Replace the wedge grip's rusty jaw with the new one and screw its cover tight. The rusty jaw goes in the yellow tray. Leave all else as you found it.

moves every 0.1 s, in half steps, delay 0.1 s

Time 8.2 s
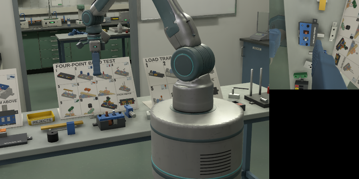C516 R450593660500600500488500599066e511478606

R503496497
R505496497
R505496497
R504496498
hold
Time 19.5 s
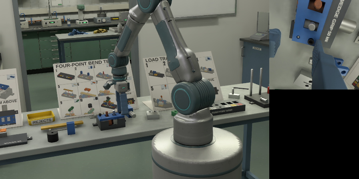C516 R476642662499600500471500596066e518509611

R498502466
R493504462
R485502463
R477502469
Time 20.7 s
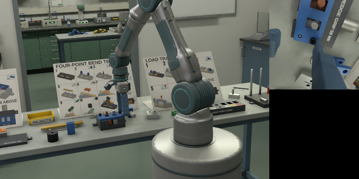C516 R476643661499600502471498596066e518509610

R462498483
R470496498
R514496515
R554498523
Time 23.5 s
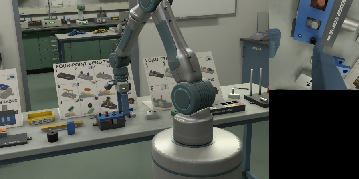C516 R476643661499600501471498596066e518509610

R463500484
R470498501
R512498516
R554498523
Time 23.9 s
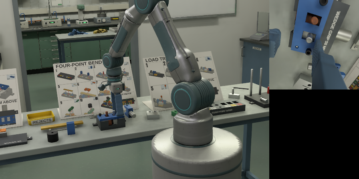C516 R470642660500600501471499596066e515510610

R550498501
R515500473
R481500467
R467500471
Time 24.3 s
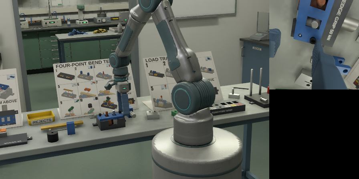C516 R476643661499600501471498596066e519509610

R462500483
R470498501
R513496519
R554498523
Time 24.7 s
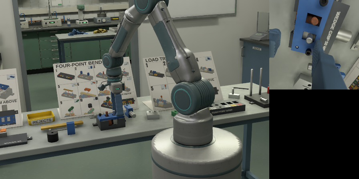C516 R470642660500600501471499596066e515510610

R550500501
R515502473
R481500467
R468500472
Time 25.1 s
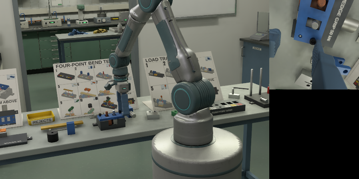C516 R476643661499600501471498596066e518509610

R465498485
R467496501
R479494506
R492496506
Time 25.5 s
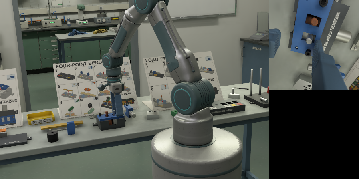C516 R469642660500600501471499596066e515510610

hold
hold
R489498498506502502500
R476500497512502505500
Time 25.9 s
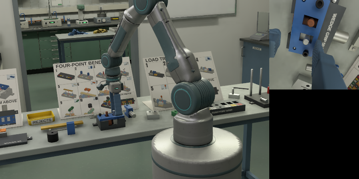C516 R468642661500600501471499596066e514511611

R469500497515500505500
R471500496513500503500
R483506496509500502500
R495512496
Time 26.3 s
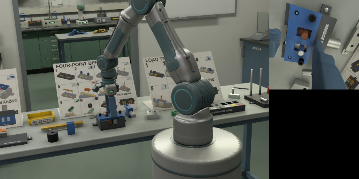C516 R462643660498599510472490595066e512510608

R503510497
R503506497
hold
hold
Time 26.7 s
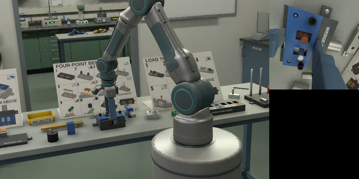C516 R461645660497599511472489595066e510511609

R503496500500500500478
hold
hold
hold
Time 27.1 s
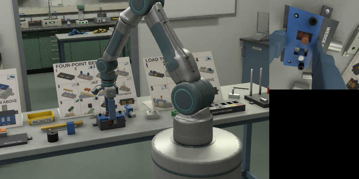C516 R461645660497599510472489595056e510511609

hold
R502488501
R503478500
hold
hold
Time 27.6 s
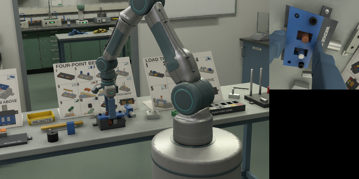C516 R461643660497599511472489595056e511511608

R501494498
hold
hold
R501494498
R501490498
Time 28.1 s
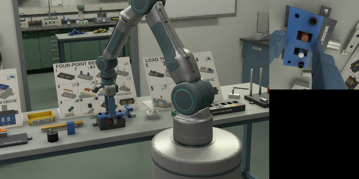C516 R461643660497599511472489595056e512510608

R501472498
R504450498
R524436497
R545438497
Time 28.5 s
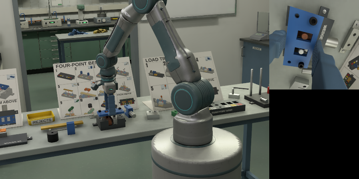C516 R461639660497599511472489595056e514508605

R573460495
R594484492497500500500
R604498493
R604502493
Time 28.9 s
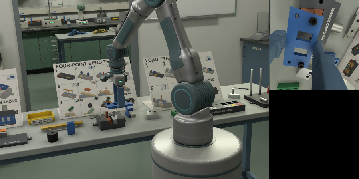C516 R475631659497599510472489595056e525503599

R593522491
R576546492
R545572497498500496500
R517582499
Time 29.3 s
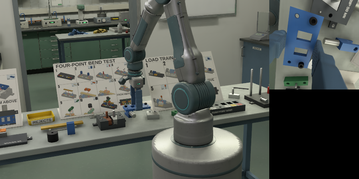C516 R494636658496599510472489595056e532501598

R501574498
R501556496
R504536495
R503522497
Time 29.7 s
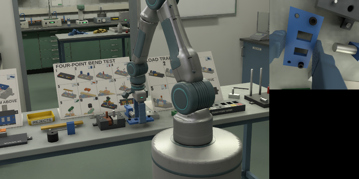C516 R496652658498600510472490595056e525507610

R501510498
R501506498500498500510
hold
hold
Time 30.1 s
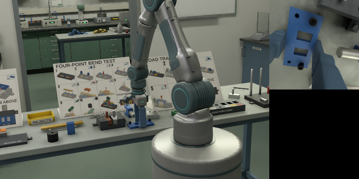C516 R497656658498599510471490595058e523509613

hold
hold
hold
R500474500
R500448503
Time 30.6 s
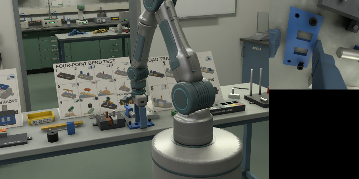C516 R497656658498600510471490595066e523509613

R499418502
R497408500
R490422496500490500500
R484450494500478500460
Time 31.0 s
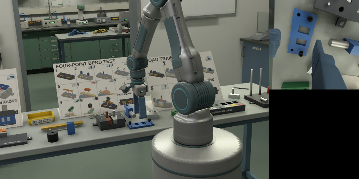C516 R496642658497599510471490595066e530503602

R484474494502468501460
R485486495502464501460
R488490495502462501461
R485492495502460501500
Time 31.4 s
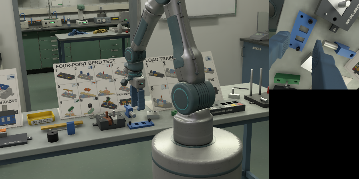C516 R493635658495599510452489587037e532501597

R484494494503460503500
R484494494503462503500
R484494494503462503500
R484496494504462501500
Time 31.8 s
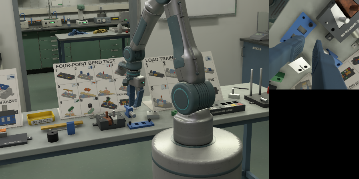C516 R489634657492599510429487569021e532500596

R482496493504462501500
R482496493504462501500
R481494494506462502500
R481494494506462502500
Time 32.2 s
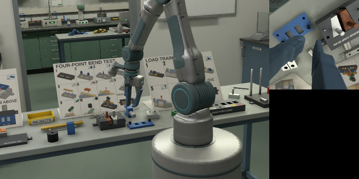C516 R485633656489599510413485546021e532500596

R484494494504462501500
R484496494504462501500
R482496493506462502500
R482496493506462502500
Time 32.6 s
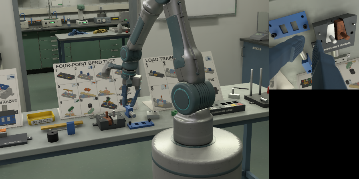C516 R481632655485598510403483519021e531500596

R482494493507464501500
R483494496507464501500
R481494494507462501500
R484496494507462501500
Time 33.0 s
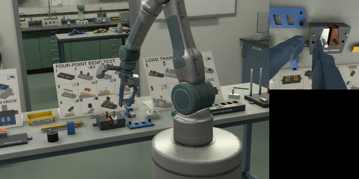C516 R477632654482598511402483491021e531500595

R482496493509462502500
R482496493509462502500
R482494493509464502500
R484494494510464501500
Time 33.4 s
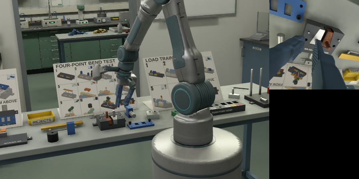C516 R473631652478597511409484463021e530500595

R484494494510462501500
R483496496510462501500
R481496494510464501500
R482496493510464501500
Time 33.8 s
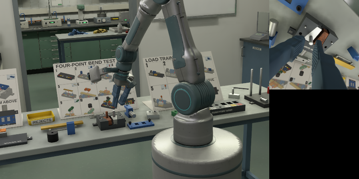C516 R469631652475596512422487438021e530500594

R482494493510464501500
R484494494510464501500
R484494494510464501500
R484496494510464501500
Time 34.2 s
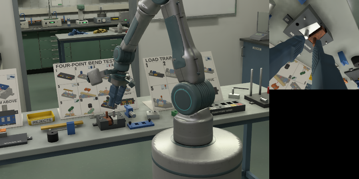C516 R465630651472595512442493419021e529501594

R485496495510468501500
R488496495510474501500
hold
hold
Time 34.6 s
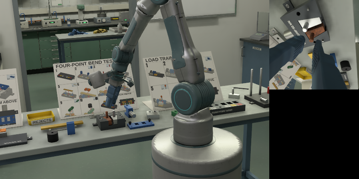C516 R461630650469594512462500407021e528501594

R503496500500500500500
hold
hold
R496518499
R489540501
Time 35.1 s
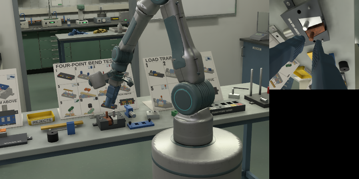C516 R461630650469594512464500407021e528501594

R485550505
R485546505
R489538506
R492528506
